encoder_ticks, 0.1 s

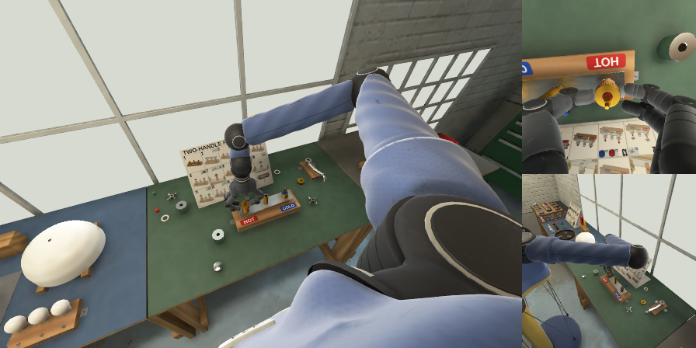R joints 86 53 -108 120 -73 -13 86, 600 -293 101, 0 0 -100, 35 94 0, 42, tips 0 -33 159, 15 31 160, -15 32 161. Torso joints 872. Base. Camera 123 -54 839, 58 -40 -71, -57 -82 0
3029,2651,819,3412,1221,1903,3026,42,0,-33,159,15,31,160,-15,32,161,872,0,0,2048

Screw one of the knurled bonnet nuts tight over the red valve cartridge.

3049,2649,799,3416,1232,1912,2763,42,0,-33,159,15,31,160,-15,32,161,868,0,0,2048
